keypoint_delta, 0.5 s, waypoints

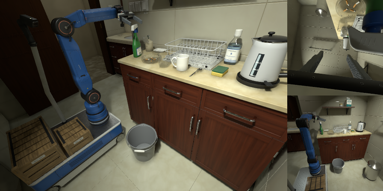R -70 98 1159, 55 29 -78, 82 0 58, 88. Camera 1241, -5 55 83, 100 9 0

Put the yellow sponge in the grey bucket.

R628470371461621570472565512
